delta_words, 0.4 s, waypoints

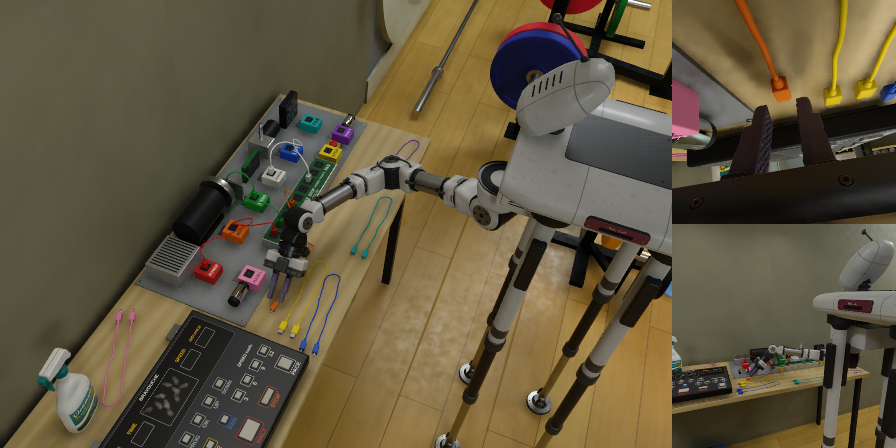R -101 1527 1073, -26 71 -65, 93 -1 -38, 23. Base. Camera 2415, 3 75 66, 100 -4 0

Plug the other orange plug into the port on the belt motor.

R left 2 down 19 near 6 tipaway 0 B500500500
